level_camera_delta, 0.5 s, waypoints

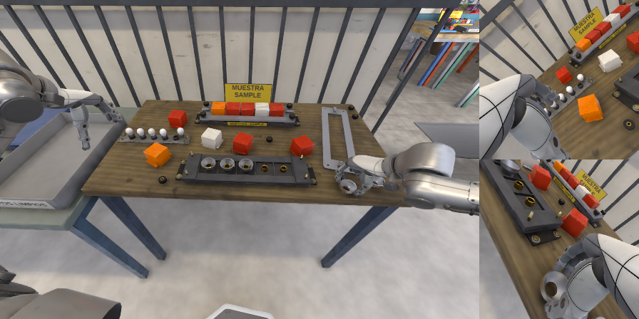R 360 526 386, 0 100 0, -46 0 89, 46, tips 13 17 134, 25 79 135, 7 79 135, -11 43 70. L -379 337 431, 0 100 0, -18 0 -98, 104, tips 9 10 133, 25 -112 135, 7 -113 135, -11 -113 131. Base. Head 11 46. Camera 1406, 0 72 69, 100 0 0

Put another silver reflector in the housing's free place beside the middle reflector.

R500484500500500500485t501513498i500494499m500494499r500500494 L500500500500500500500 B500500500
